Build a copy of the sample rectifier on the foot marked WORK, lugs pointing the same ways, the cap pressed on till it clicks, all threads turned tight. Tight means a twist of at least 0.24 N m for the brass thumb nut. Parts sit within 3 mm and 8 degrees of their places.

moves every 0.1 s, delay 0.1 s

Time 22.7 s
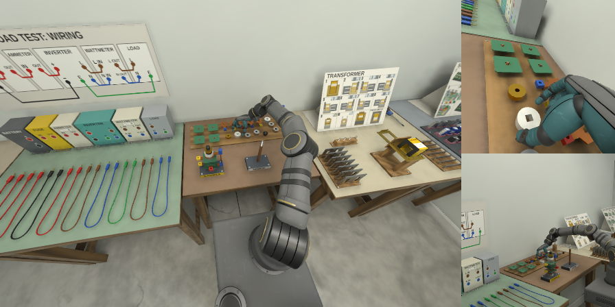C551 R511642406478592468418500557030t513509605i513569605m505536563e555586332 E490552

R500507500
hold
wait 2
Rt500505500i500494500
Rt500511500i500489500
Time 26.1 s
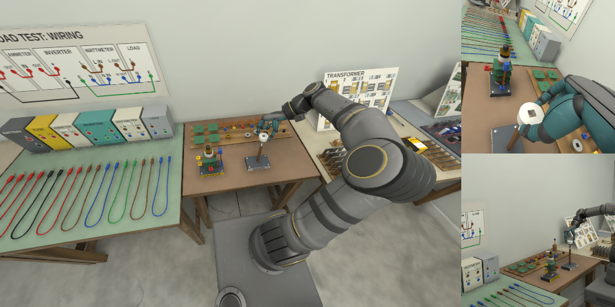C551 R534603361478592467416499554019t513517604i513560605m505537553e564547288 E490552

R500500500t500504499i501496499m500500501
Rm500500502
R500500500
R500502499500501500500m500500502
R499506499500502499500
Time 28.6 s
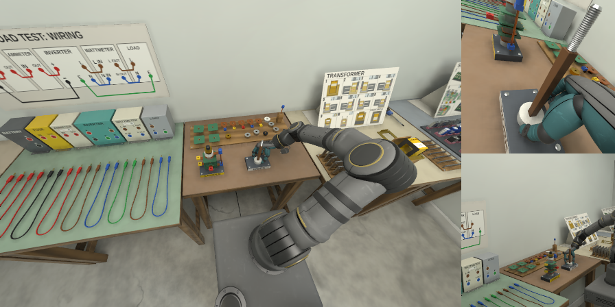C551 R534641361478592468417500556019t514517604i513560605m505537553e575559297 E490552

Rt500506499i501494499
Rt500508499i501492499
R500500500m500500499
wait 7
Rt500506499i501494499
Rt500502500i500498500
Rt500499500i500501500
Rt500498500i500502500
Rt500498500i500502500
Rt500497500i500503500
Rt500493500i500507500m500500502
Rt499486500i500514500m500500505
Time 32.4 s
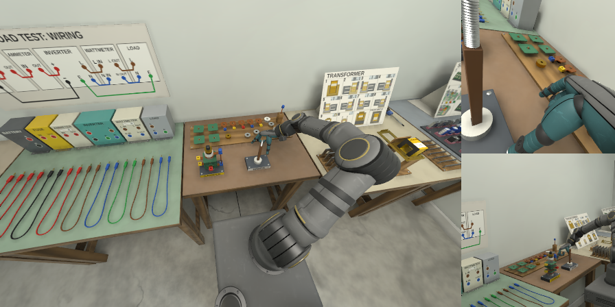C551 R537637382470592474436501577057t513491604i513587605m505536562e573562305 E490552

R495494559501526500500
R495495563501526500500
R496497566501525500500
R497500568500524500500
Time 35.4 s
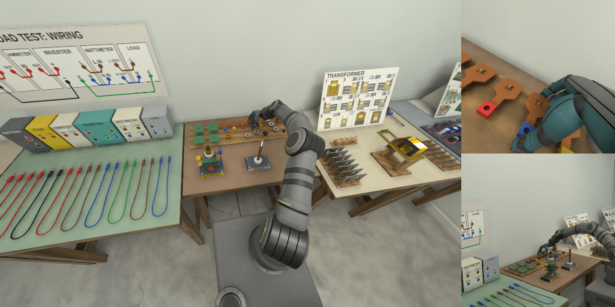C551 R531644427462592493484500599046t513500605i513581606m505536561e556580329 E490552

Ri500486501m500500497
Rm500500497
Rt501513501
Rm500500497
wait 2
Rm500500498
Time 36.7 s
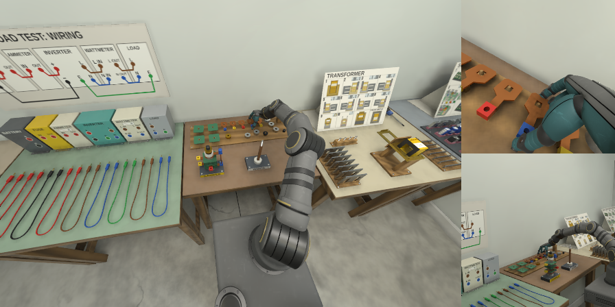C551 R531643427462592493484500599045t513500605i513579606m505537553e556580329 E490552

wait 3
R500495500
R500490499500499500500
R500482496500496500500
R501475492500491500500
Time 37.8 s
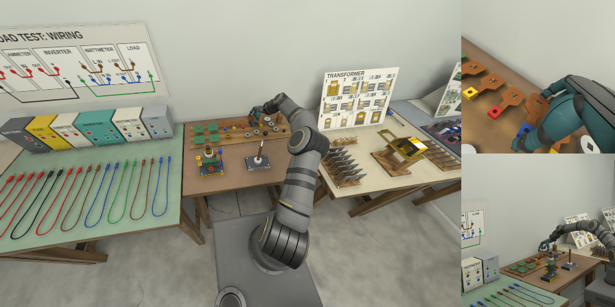C551 R531633422464592487467500594045t513500605i513579606m505537553e558577327 E490552

R501480470500475501500
R501481469500475501500
R502481468500475500500
R502481467499474500500
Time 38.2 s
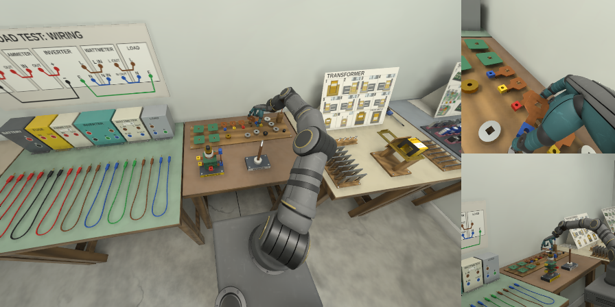C551 R531627412468592478442500581045t513500605i513579606m505537553e561575325 E490552

R503480465499474500500
R502480464499475500500
R503480462500475500500
R502479461500475500500
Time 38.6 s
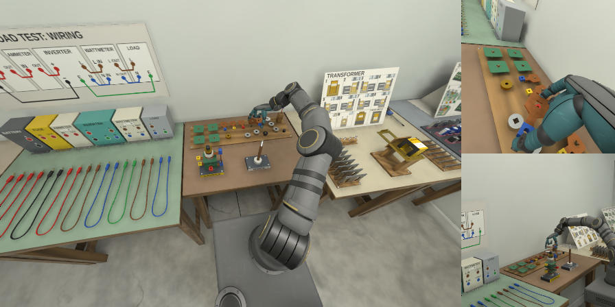C551 R533620400476592469421500561045t513500605i513579606m505537553e562572322 E490552

R503479459499475500500
R503478457499475500500
R504478455499474500500
R505477453499474500500
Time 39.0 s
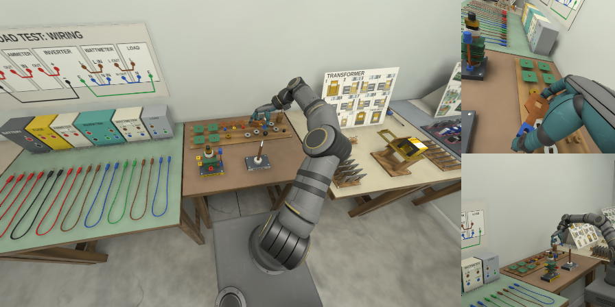C551 R534614387486592464407500537045t513500605i513579606m505537553e564567318 E490552

R505477452499474500500e505482480
R506478452499475500500
R506483454499476500500
R505488458499477500500
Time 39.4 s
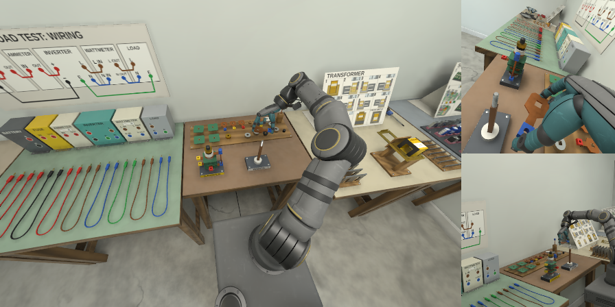C551 R536606371497592461400500509045t513500605i513579606m505537553e565560311 E490552

R504496469499481500500
R502503480500485500500
R501505490499491500500
hold
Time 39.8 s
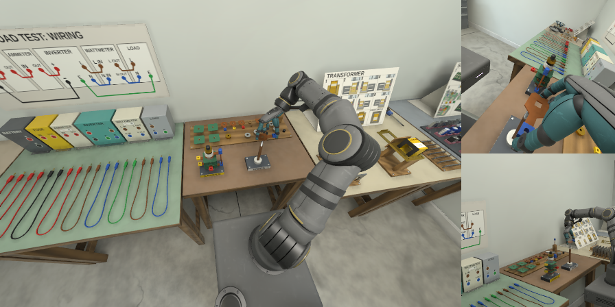C551 R538605361505592461401500487045t513500605i513579606m505537553e565558308 E490552

hold
hold
hold
R501502501
R501505501
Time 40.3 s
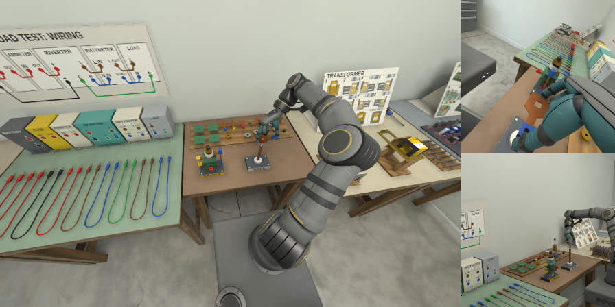C551 R538606360506592461401500485045t513500605i513579606m505537553e565558308 E490552

R501509501
R501513500t500514501i501488501m500501499
R500516500
R500518500
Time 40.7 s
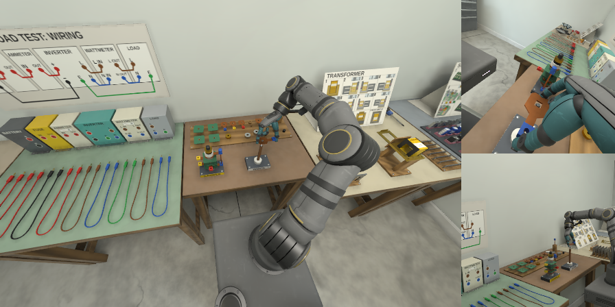C551 R538610361506592461401500485046t513500605i513579606m505538553e566559308 E490552

R500519500
R500519500501500500500
R500519500
R500520500
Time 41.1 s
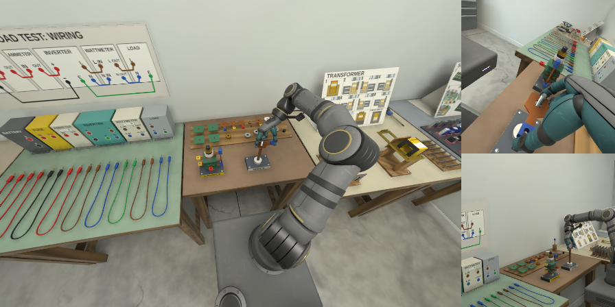C551 R538616360506592461401500485046t512500605i513579606m505538552e567560309 E490552

R500523501
R500528500
R500533500
R500537500
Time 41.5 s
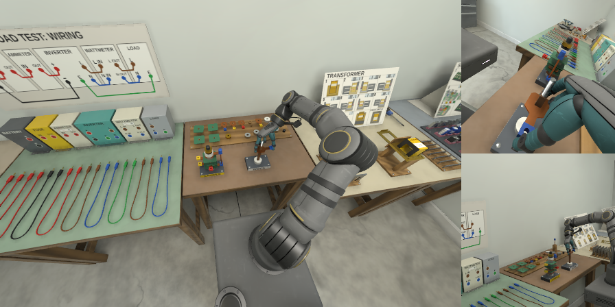C551 R538625361506592461401500485046t512500605i513579606m505538552e568562310 E490552

R500539500
R500537500
R500531500
R500523500
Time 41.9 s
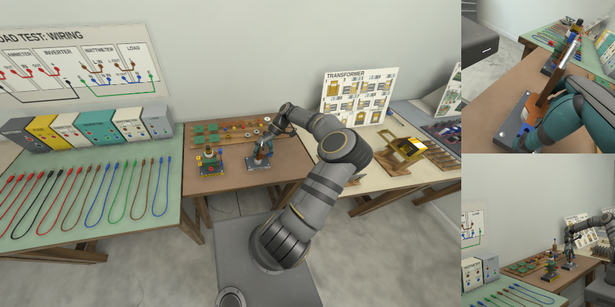C551 R538637361506592461401500485046t512500605i513579606m505538552e570567313 E490552

R500514500
hold
hold
Rt502513501i500488501
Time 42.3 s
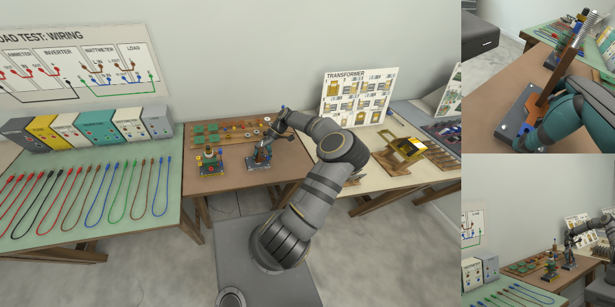C551 R538641360506592461401500485046t512500605i513579606m505538552e570568314 E490552

hold
hold
Ri500489501
Rt501508501i500495501m500499502
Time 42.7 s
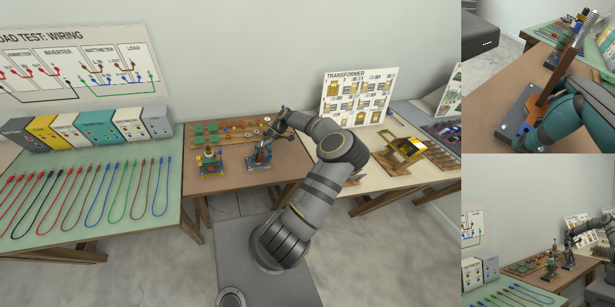C551 R538641361506592462401500485046t513500605i513579606m505538553e570568314 E490552

Rt500500501i500503500m500499504
Rt500494500i500507499m500498507
Rt499491498i500507498m500500506
Rt500492498i500506498m500500505
Rm500500504
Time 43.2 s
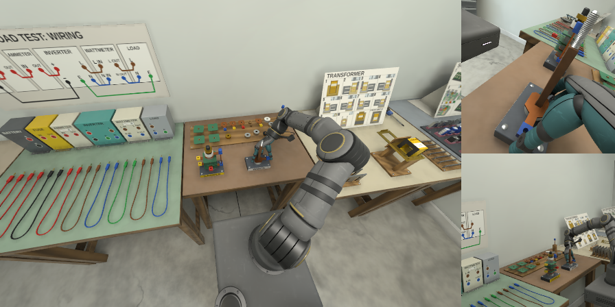C551 R538641361506592461401500485057t513492604i513586605m505537560e570568314 E490552

hold
hold
R497496512500506500500t500506501i500494499
R491491523500514500500t500510499i500489493
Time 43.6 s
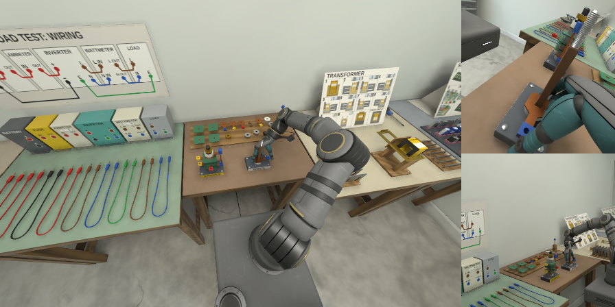C551 R538640361505592461401500486058t513490603i513586605m505536562e570568314 E490552

R478488534500523500500t500511497
R464486538500529500500t500506496i500496494
R451487537500532500500t500505499i500499501
R444487534500533500500t500513499i501489500m500500498
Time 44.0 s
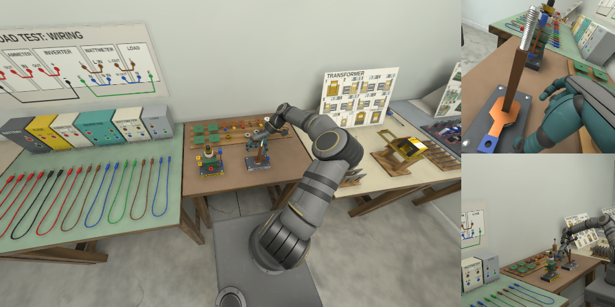C551 R528636373495592461401501515042t513501601i513575599m505536562e567568317 E490552

R439489530500533501500t500503497i500499500m500501500
R437489527501533501500t500506499i500494498m500500499
R436491525501533501500t501510499i501491498m500500497
R435491522501533500500t500496499i500504499m500500501
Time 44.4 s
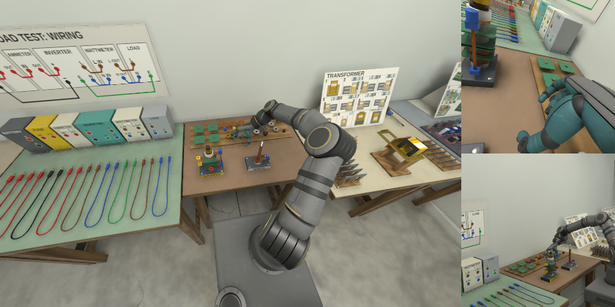C551 R507633382481592466413500550030t513509600i513567598m505537561e560564317 E490552

R435493520500533500500t500497499i500504500m500500501
R434494518501534500500t500500499i500501500m500500499
R433496517501534500500t499495498i499505500m500500501
R434499514501535500500t499496498
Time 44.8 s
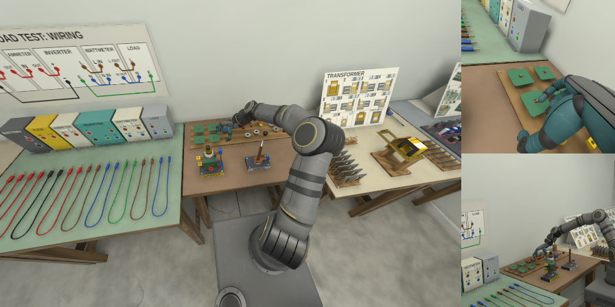C551 R485631389470592475438501578031t513509599i513569598m505537560e548558317 E490552

R437503511501535500500
R443508508501534500500
R456512504502529501500
R471514501502523501500
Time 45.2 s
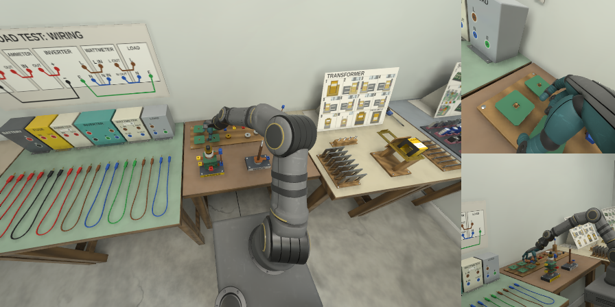C551 R466634392463592487471501596039t512504597i512575598m505537562e529555314 E490552

R485511500
R494506500501507500500
R499502500
hold
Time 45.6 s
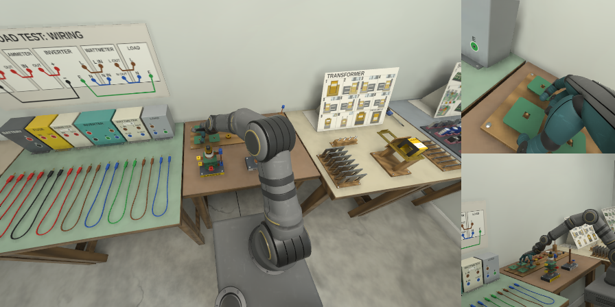C552 R461642388461592494484500599039t512504597i512575598m505537562e520560307 E490552

hold
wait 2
R495505504
R491511508500501500500
R490519508
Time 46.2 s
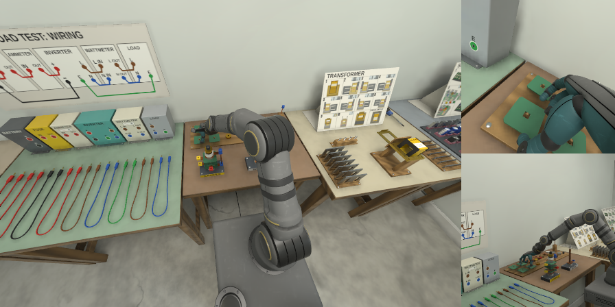C551 R461637393461592493483500599039t512504597i512575598m505537562e521556313 E490552

R494522506
R498517502
hold
hold
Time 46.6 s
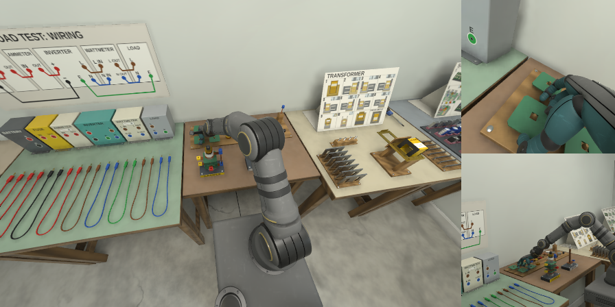C551 R459644394462592494484500599039t512504597i512575598m505537562e519559316 E490552

hold
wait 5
R501499501t500504495i500495494
Rt501511493i501489493
Rt501508497i501493497
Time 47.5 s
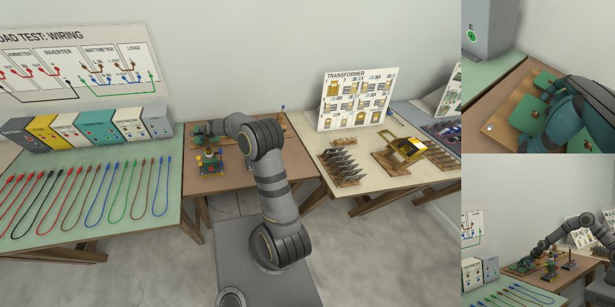C551 R459644394461592494484500599033t513508594i512570594m505537562e519559316 E490552

Rt500501502i500500503m500500499
Rt499501503i500498503m500500497
Rt499502502i500497502
Rt500504499i501496499m500500497
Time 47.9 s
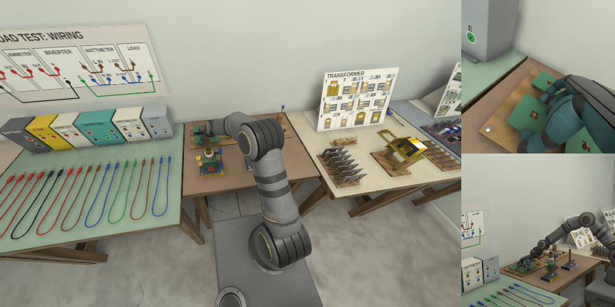C551 R459643395461592494484499599031t513509595i513569596m505537560e519559316 E490552

Ri501496498m500500497
hold
Rm500500497
hold
Rm500500497
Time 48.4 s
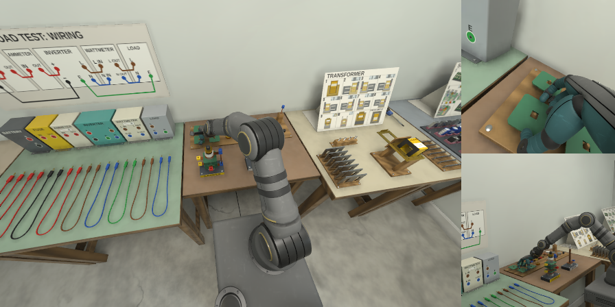C551 R459644395461592494484500599031t513509594i513569595m505537555e519559316 E490552

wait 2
R500500499m500501498
R500498499
R500497499
R501496500
hold
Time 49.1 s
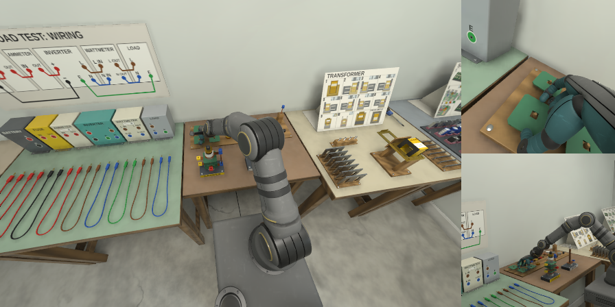C551 R459643394462592494484500599032t513509594i513569595m505538553e519558316 E490552

hold
hold
hold
R500496500
R501492500
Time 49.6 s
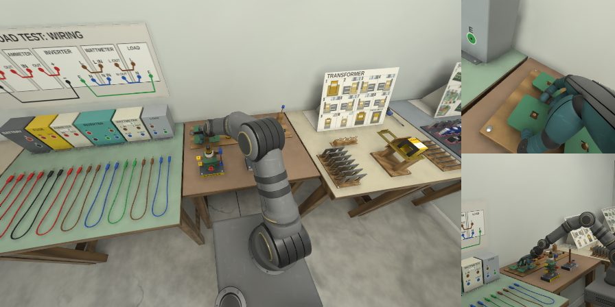C551 R459643394461592494484500599032t513509594i513569595m505538553e519558315 E490552

R506482497
R514472492
R527465484
R539462477
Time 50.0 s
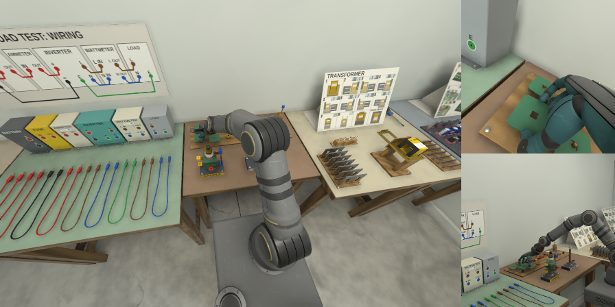C552 R462641388461592494485500599032t513509594i513569595m505538553e520559306 E490552

R549463473
R554465470
R557467469
R559469469
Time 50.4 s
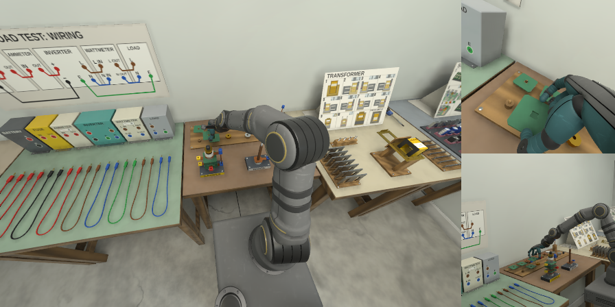C551 R479623383461592494484499599032t513509594i513569595m505538553e534544298 E490552

R560471470
R560472471
R561472472
R561472473
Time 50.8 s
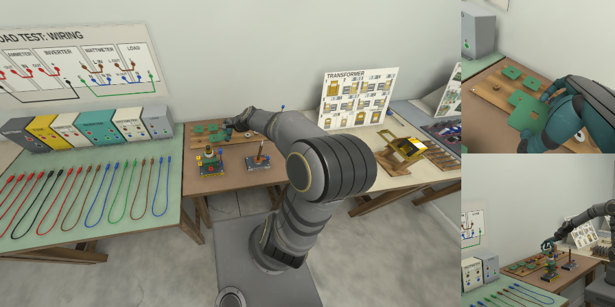C551 R499614374462592494484499599032t513509594i513569595m505538553e534539280 E490552

R562473473
R563475474
R562478476
R560482478
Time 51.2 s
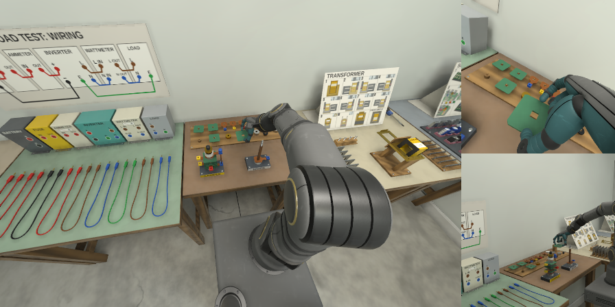C551 R519606365461592494484499599032t513509594i513569595m505538553e530539269 E490552

R549492483
R537502488
R521506493
hold
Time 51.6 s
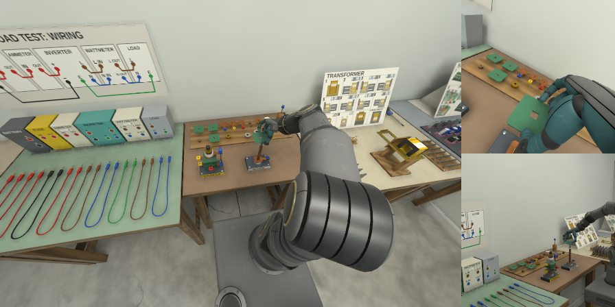C551 R533604360461592494484499599032t513509594i513569595m505538553e530539268 E490552

hold
hold
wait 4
R500500502
hold
